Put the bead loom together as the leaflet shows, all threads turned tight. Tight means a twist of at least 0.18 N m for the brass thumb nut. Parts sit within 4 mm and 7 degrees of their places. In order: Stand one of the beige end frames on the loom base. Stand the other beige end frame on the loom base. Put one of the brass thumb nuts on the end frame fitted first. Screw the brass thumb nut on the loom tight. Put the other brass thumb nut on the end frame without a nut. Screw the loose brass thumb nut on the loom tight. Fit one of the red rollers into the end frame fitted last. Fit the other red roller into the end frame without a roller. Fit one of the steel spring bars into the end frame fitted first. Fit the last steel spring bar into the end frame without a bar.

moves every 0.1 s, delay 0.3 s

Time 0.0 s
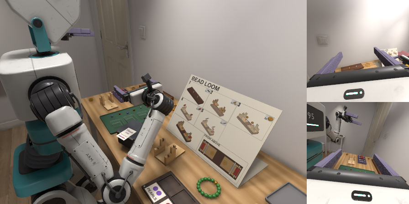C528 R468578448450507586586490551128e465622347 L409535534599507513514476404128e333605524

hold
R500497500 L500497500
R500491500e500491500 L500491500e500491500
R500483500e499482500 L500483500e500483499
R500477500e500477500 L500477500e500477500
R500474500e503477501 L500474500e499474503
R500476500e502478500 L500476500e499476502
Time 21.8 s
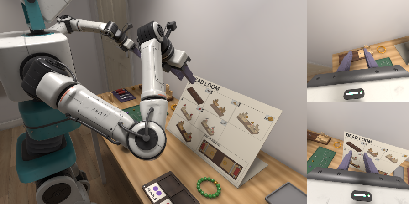C528 R529566425551571549569500428045e492568337 L481575536564571529542499409046e371525545

L470491500500503500500
L479497500
L487502500500501501500
L494503500
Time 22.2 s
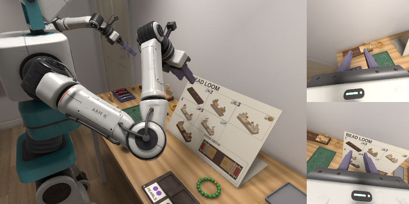C528 R529566425551571549569500428045e492569337 L465566536566570526537499407046e352526545

L498501500
hold
hold
R496502504500498500508
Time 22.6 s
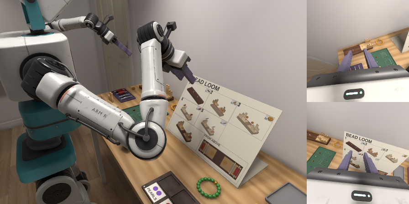C528 R529566425552571549569500427045e492568337 L460566536566571525535500406046e345529544

R490505509500496500515
R482509516500493500500
R475511523500490500523
R468514529499487501500
R462517533499485501509
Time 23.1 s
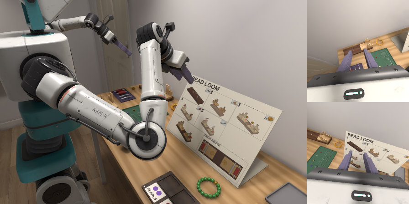C528 R527567427550571550571500430045e492569338 L460566536566571525535500406046e345529544

R460518535500484500500
R460518535500484500508
R460518534500484501500e498516523
R460518534500483501507
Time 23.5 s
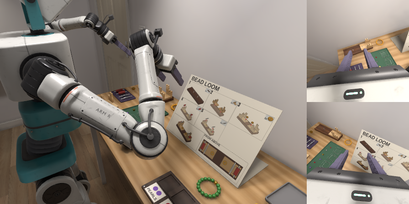C528 R513573439540571558583500444075e493573343 L460566536566571525535500406046e345529544

R460518534500484500500
R460518534500484500507
R459517534500484500500
R460518533500484500500
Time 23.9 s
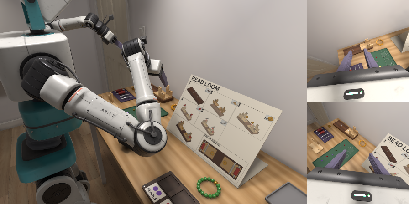C528 R495581454524572566594500466090e492580353 L460566536566571525535500406046e345529544

R460518533500484501500
R460518533500484501500
R459517533500484500500
R459517532500484500500
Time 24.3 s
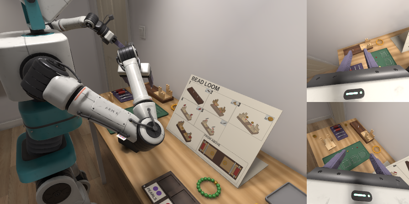C528 R477589469508572569599499489097e490585365 L460566536566571525535500406046e345529544

R460518532500484500500
R461520531500484500500
R461521531500484500500
R461522530500484500500e485505530
